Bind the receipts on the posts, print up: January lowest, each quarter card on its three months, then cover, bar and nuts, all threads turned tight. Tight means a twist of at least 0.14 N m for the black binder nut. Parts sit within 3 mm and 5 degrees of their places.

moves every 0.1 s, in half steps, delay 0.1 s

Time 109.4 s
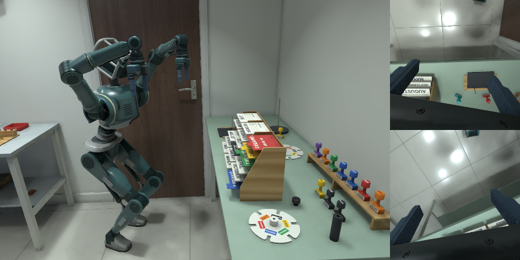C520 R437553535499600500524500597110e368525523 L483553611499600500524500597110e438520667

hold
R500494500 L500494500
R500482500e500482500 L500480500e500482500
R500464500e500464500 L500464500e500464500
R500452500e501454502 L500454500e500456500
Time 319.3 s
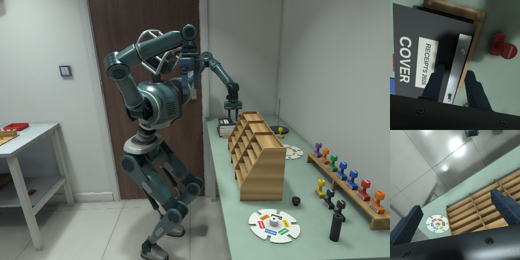C520 R497546501499600500533500594110e426518497 L558627649500600500600500502034e518529697

Le497468463
hold
hold
hold
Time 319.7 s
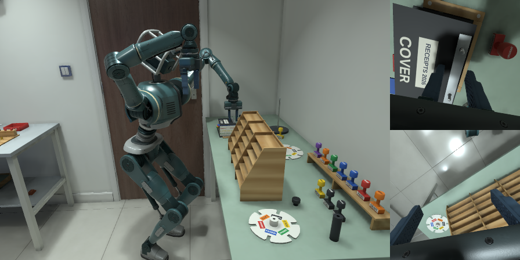C520 R497546501499600500533500594110e426518496 L558627649500600500600500503034e518523691

L500484500500500500503e492502511
L500466500e483506529
L503444510e473514548
L508434528e466514552
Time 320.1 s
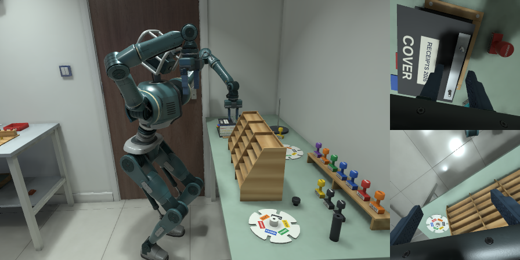C520 R497546501499600500533500594110e426518497 L558622649500600500600500502037e514525697

L517446554e464516552
L524468580e466522552
L530488597502504499500e470532551
L531498603502514499500
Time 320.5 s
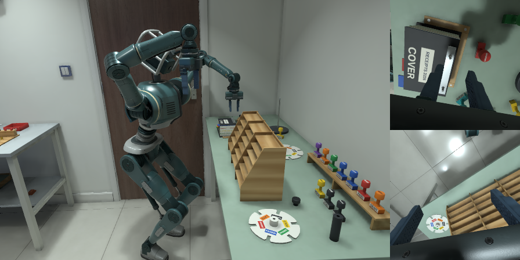C520 R497546501499600500533500594110e426518496 L562612662500600499600500502037e507530708

L532502605503532501500
L533502607503552501500
L533500607502566499500
L533500607502572499500
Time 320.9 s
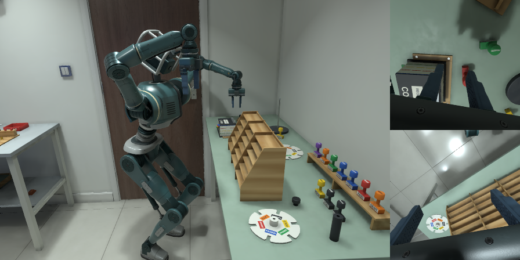C520 R497546501499600500533500594110e426518497 L569612682500600500598500480037e504537716

L533500607502576499500
L533502607503576501500
L533508607504576498500
L531516603504576498500
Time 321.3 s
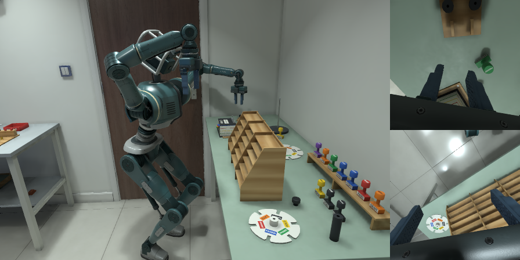C520 R497546501499600500533500594110e426518497 L576612704499600499573500432037e503547721

L528536589502576499500
L523558571503576501500
L516574548502570499500
L509578527502560499500
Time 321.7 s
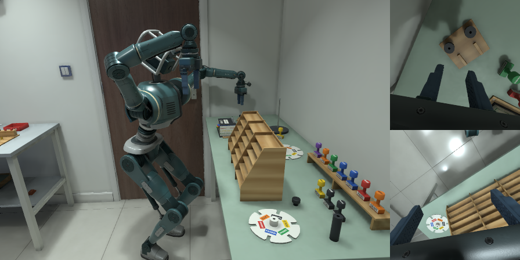C520 R497546501499600500533500594110e426518497 L582621725499600500519500402037e509556722

L506564511502540499500
L503544501502520499500
L502522499
L500508500499502498500
